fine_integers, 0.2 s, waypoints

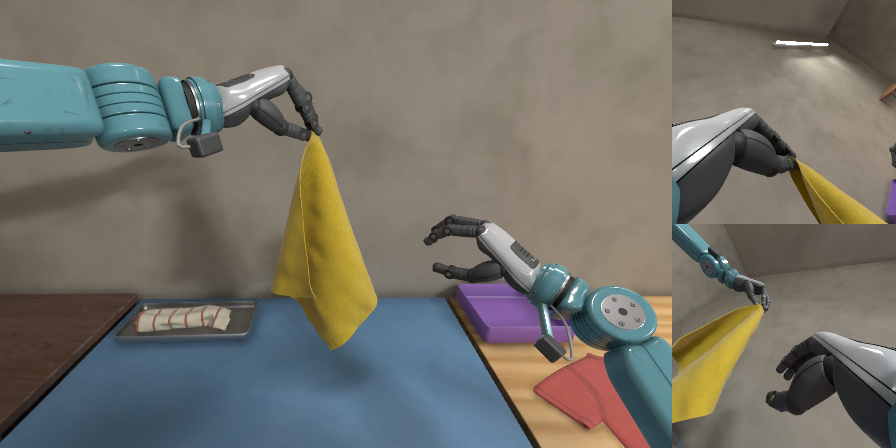R 657 -161 1093, 59 72 -36, 27 25 93, 30, tips 15 24 124, 21 70 125, 4 69 125. L 668 35 1282, 55 -61 -58, -39 43 -82, 0, tips 13 -39 125, 19 -49 125, 5 -50 125. Base. Head 0 20. Camera 200 0 1311, 94 0 -34, 0 -100 0
65744,-16142,109301,8378,21801,15130,3008,1497,2430,12424,2104,6955,12546,382,6919,12523,66792,3539,128228,-9108,23594,-12269,0,1348,-3923,12520,1921,-4894,12502,481,-5002,12532,0,0,0,16,3520

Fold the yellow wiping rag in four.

65384,-16012,108975,9511,21265,16351,3005,1490,2443,12424,2131,6956,12533,379,6926,12519,67118,3376,128908,-9905,23358,-11743,5,1661,-5943,11771,1940,-3654,11996,450,-4523,12281,0,19,0,16,3522
